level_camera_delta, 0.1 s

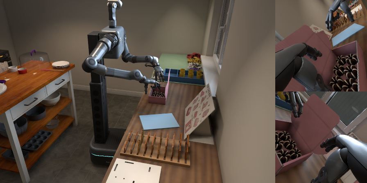R 138 732 1537, 28 96 6, 92 -28 27, 96, tips 17 -13 122, 29 106 123, 6 107 125, -13 40 67. L 215 745 1790, 13 93 -33, -34 36 87, 96, tips 17 13 122, 29 -105 124, 6 -107 125, -13 -40 67. Base. Camera 891, 1 44 90, 100 -2 0

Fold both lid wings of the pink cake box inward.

R507499489502505489500t500500500i500499500m500500500r500500500 L505489530494487496499t499500500i500500500m500499500r500500500 B500500500
